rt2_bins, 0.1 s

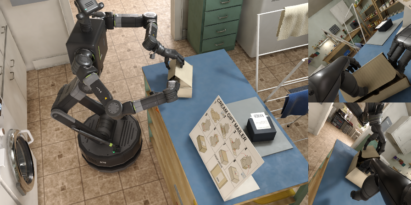R 525 -194 80, 5 34 -94, -2 94 33, 70, tips 15 5 124, 21 89 125, 4 90 125, -12 90 121, -27 92 108. L 537 -36 149, 25 0 -97, -97 0 -25, 64, tips 15 -8 125, 21 -86 125, 4 -88 125, -12 -84 121, -27 -86 109. Base. Camera 623 -1512 1412, -10 67 -73, 99 11 -4

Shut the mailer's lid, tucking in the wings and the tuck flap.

0 128 128 128 128 128 128 71 128 128 128 128 128 129 128 128 128 128 128 128 128 128 128 129 128 125 128 113 128 110 129 126 128 128 128 128 128 129 128 128 129 128 128 129 128 128 128 128
